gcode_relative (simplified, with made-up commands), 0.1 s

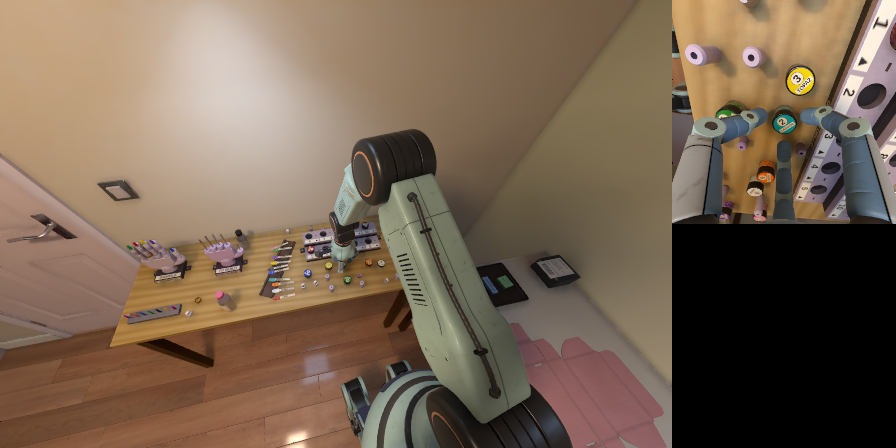R 463 32 728, 0 0 -100, 90 -43 0, 42, tips 0 -29 147, 25 14 146, -25 15 147. Base. Camera 46 187 1506, 61 -19 -77, -30 -95 0

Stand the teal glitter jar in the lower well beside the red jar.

G91 G1 X0.3 Y-0.3 Z-2.6 A0.0 B0.0 C0.0 S42.8
